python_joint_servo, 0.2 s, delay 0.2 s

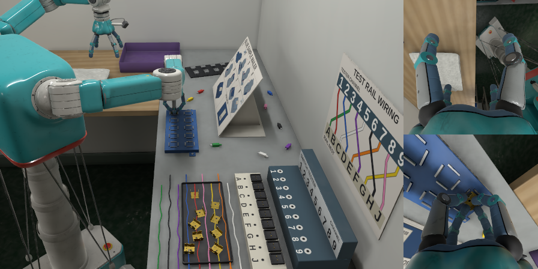R joints 79 34 -80 69 88 -79 3, 549 -160 37, -1 0 -100, 69 73 0, 22, tips 0 -18 123, 11 0 120, 0 18 123, -11 0 120. L joints 101 43 -68 99 -72 97 -11, 410 87 276, 0 0 -100, 0 -100 0, 126, tips 0 73 123, 73 0 123, 0 -73 123, -73 0 123. Torso joints 492. Base. Camera -361 -1168 870, 60 55 -58, 69 -73 2
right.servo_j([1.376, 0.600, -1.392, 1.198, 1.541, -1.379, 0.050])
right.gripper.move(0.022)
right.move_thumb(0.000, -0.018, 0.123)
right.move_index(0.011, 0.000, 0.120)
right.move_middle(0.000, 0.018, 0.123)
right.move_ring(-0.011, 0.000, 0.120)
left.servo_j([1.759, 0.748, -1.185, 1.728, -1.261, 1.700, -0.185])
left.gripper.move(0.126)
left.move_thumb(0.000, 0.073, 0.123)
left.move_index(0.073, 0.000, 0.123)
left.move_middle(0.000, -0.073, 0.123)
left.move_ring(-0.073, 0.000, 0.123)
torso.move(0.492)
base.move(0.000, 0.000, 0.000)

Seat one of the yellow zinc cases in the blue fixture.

right.servo_j([1.370, 0.595, -1.394, 1.193, 1.536, -1.373, 0.049])
right.gripper.move(0.007)
right.move_thumb(0.000, -0.013, 0.120)
right.move_index(0.011, 0.000, 0.119)
right.move_middle(0.000, 0.010, 0.119)
right.move_ring(-0.011, 0.000, 0.119)
left.servo_j([1.759, 0.748, -1.185, 1.727, -1.261, 1.700, -0.186])
